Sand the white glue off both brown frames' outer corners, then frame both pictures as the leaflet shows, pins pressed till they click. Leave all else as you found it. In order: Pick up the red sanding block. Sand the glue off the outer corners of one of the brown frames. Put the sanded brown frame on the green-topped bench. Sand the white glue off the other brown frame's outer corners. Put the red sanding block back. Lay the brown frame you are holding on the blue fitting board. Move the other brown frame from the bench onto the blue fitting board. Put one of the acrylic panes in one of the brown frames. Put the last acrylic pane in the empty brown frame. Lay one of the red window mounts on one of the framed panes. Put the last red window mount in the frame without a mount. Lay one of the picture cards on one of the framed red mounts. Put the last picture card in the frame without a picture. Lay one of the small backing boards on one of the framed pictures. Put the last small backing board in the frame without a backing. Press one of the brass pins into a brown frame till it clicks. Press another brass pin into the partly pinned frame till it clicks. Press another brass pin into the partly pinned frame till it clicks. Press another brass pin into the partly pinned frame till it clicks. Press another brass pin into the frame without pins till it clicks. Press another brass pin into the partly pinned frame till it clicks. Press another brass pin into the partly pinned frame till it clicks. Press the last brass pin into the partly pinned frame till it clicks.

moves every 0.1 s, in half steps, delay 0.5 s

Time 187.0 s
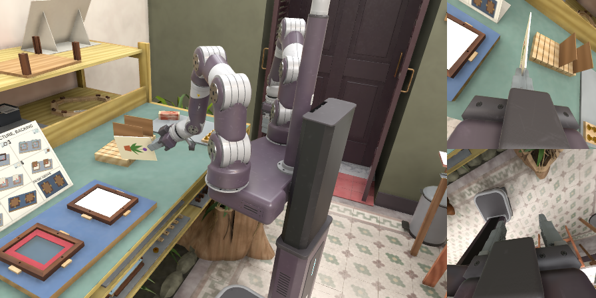C527 R563655608500600500557500582071e565540568 L437652544425560528515474595003e494555501

L443490386531484475500
L443490386528486474500
L441490384528486474500
L443492386529486476500
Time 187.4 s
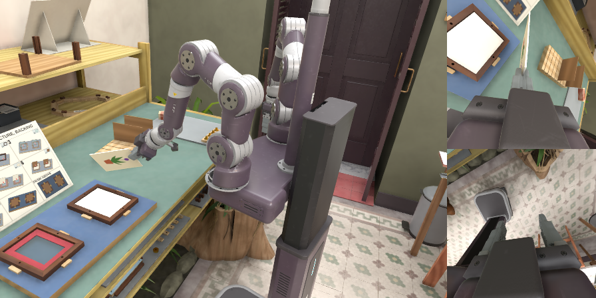C527 R564655608500600500558500582071e565540569 L425649518435567535497452588003e487549481

L443492386529486476500
L443494386529486476500
L444494387527486475500
L445494386527486475500
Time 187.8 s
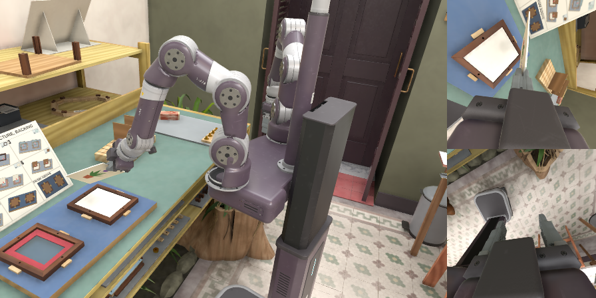C527 R564655608500600500558500582071e565540568 L413648493444571544478437574003e475545466

L445496386525488479500
L447500392521490482500
L459508411515492486500
L468516434510494493500
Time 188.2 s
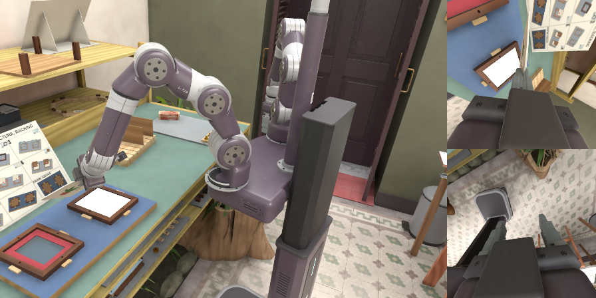C527 R563655608500600500558500582071e565540568 L401646468453570554458428556003e463548447

L481518464
L492518489501498502500
L498508501500498500500
L500500503
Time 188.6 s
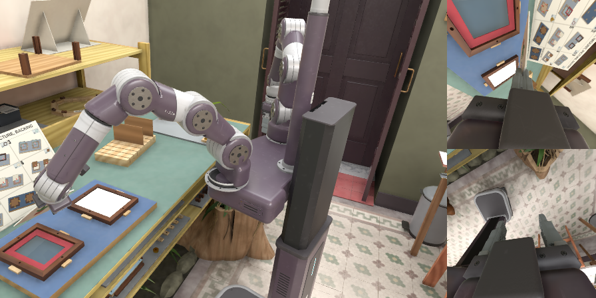C527 R563654608500600500558500582071e565540568 L389646443460567563441429538003e456561431

hold
hold
hold
hold
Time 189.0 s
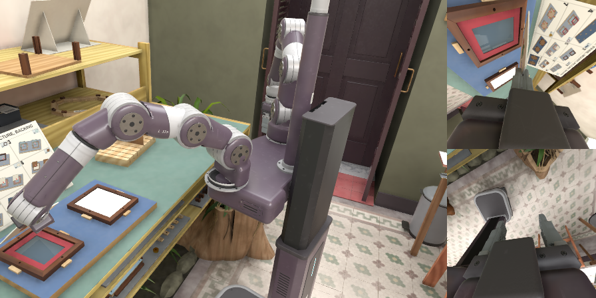C527 R563654607500600501558500582071e565540568 L384650433461565565438429533003e453571424

L502498503
L504496505
L502496503
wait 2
L503518500
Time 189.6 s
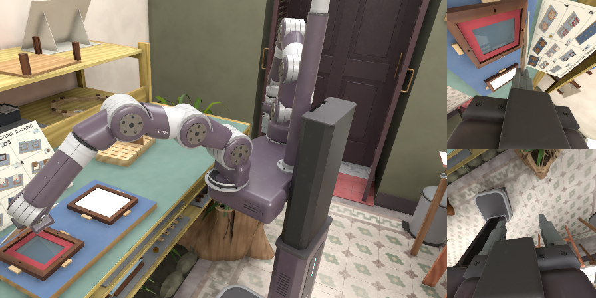C527 R563654608500600501558499582071e565540568 L384650433461565565437430533003e453571424

L506536501
L506532501503498500500
L503518500
L504506505500500500500
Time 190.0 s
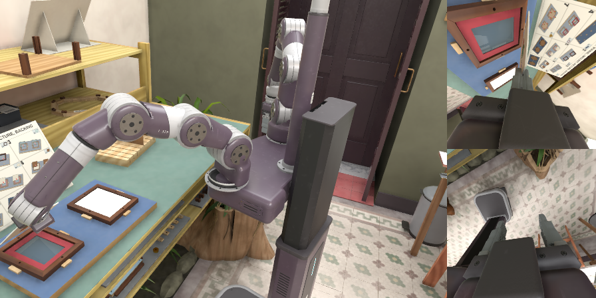C527 R563654608500600501558500582071e565540568 L384650433461565565437430533003e453571424

L506500511
L505498506503500498500
L500500497508500497500
L497502492510500497500
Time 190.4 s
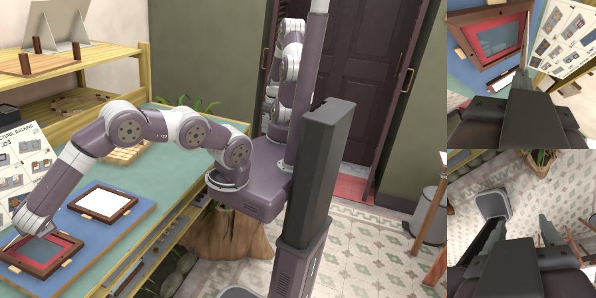C527 R563654608500600501558499582071e565540568 L385656433460565565437429532003e452574423

L497502492510500497500
L498500494
L499496498
L497492502
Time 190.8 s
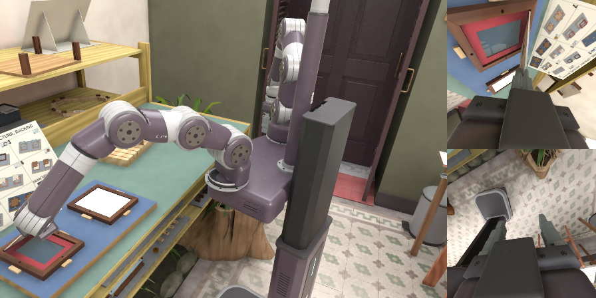C527 R563654608500600500558500582071e565540568 L385657434461564566436430531003e451575424

L497494502
L498498501
hold
hold
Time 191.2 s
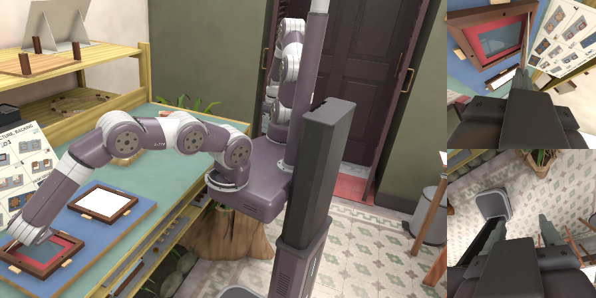C527 R563654608500600501558499582071e565540568 L384658432463561570435429527003e451580421

hold
L503498500500500500528
hold
hold
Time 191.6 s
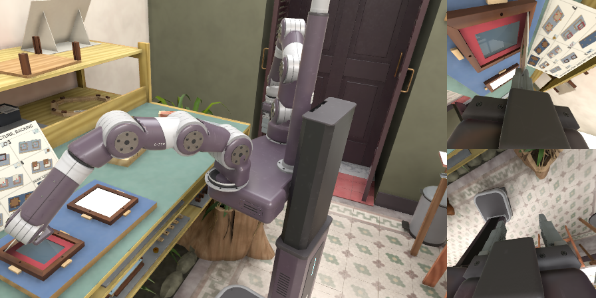C527 R563654608500600500558500582071e565540568 L383657433463561570435429527003e450580421

hold
L507506500
L516520495
L526536491
L527546490
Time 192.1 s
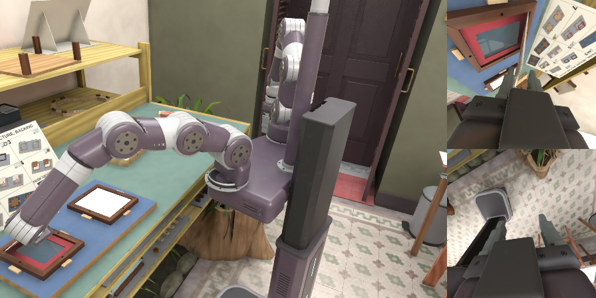C527 R563654608500600501558500582071e565540568 L383657433463561570435429527031e450580421

L524550489
L520552493
L518544494
L518530494
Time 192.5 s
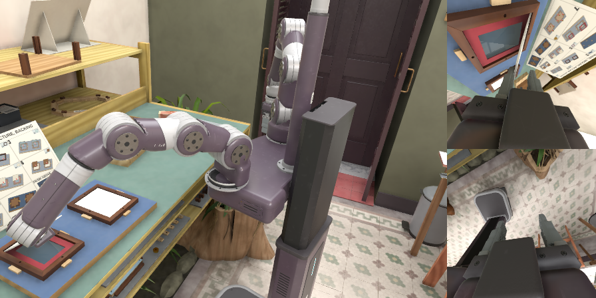C527 R563654608500600501558500582071e565540568 L385660432463561570435429527031e450581421

L520516493
L520506493
L520498493
L524498492
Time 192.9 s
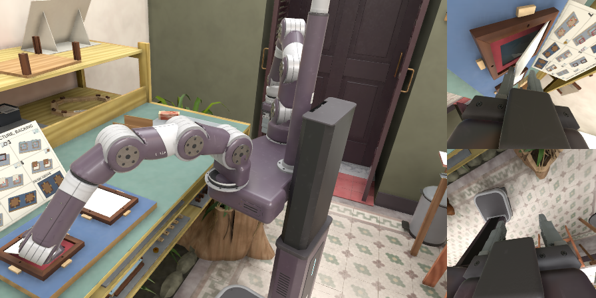C527 R563654608500600501558500582071e565540568 L389671430463561570435429527031e451588418

L530490490
L539472486
L542460483
L541452485
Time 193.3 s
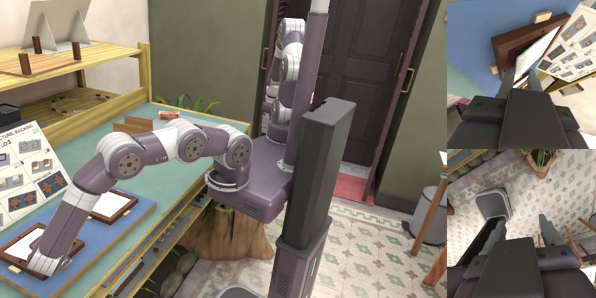C527 R563654608500600501558499582071e565540568 L393676428463561570435429527031e452590416

L528460491
L513478498500500500500
hold
hold
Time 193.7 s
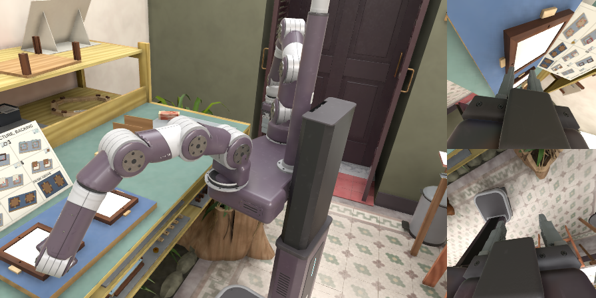C527 R563654608500600501558499582071e565540568 L399673426462561570435429527031e455586413

L500498500
B500497499
B501487495
B502474490
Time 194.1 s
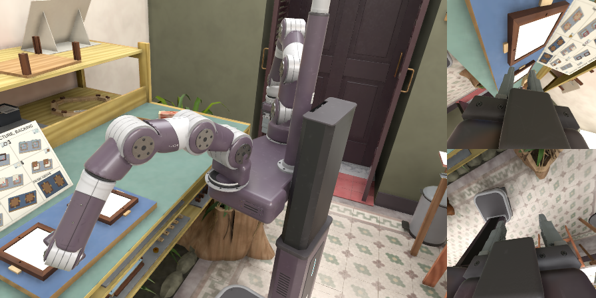C527 R564654608500600501558500582071e565540568 L405666423462561570435429527031e459578412

B503462485
B503450480
B503443477
B503439476
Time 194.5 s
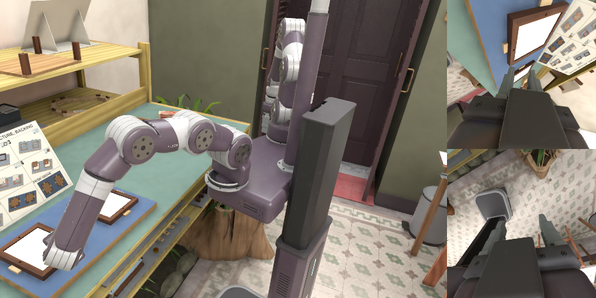C527 R563654608500600501558499582071e566540568 L405666423462561570435429527031e459578413

B503438475
B503441476
B503446478
B503456482
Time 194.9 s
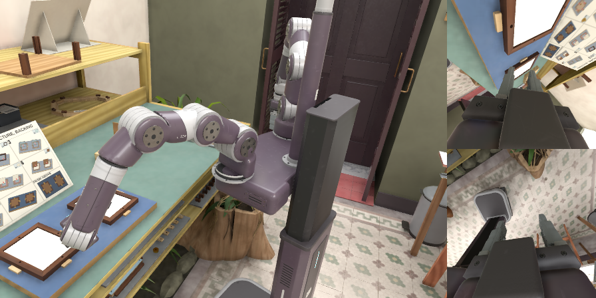C527 R576654620500600501561499579071e577540582 L410666443466561571436429530031e464578430

B502466487
B502479492
hold
hold
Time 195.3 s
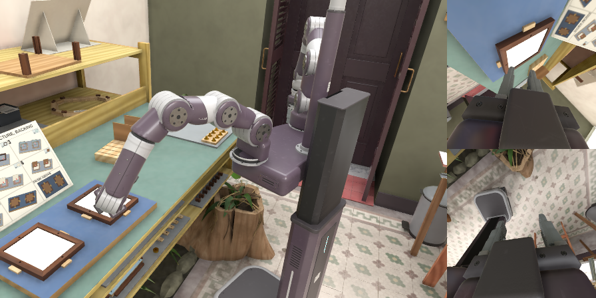C527 R600654641500600500567500574071e598540601 L421666477471561574439429535031e474579459

hold
hold
hold
L505494506500500503488
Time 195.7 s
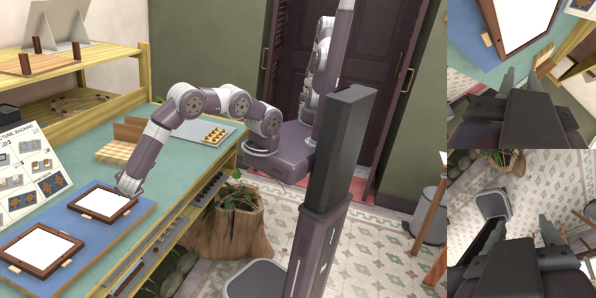C527 R615655653500600500570500572071e610540612 L429665496474561575440429537031e480579476

L500496517501498512500
L497498532501494524500
L496496558498490541500
L497492580497486557500
